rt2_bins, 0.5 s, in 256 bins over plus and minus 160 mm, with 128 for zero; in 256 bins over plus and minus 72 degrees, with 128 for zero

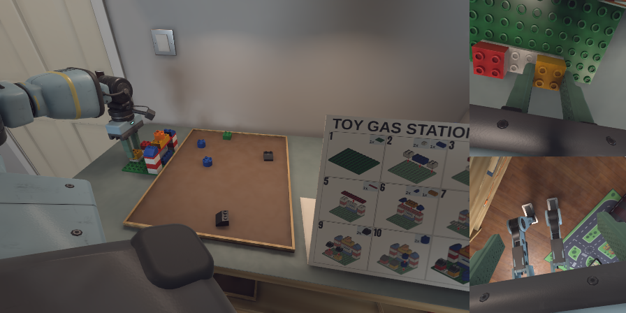R 339 -135 178, 0 0 -100, 0 -100 0, 110. L 267 749 38, -1 0 -100, -75 -67 1, 30. Base. Head 53 34. Camera 182 71 424, 50 66 -57, 80 -60 0

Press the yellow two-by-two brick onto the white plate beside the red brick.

0 128 128 128 128 128 128 0 127 128 125 128 128 128 253 128 128 128 128 128
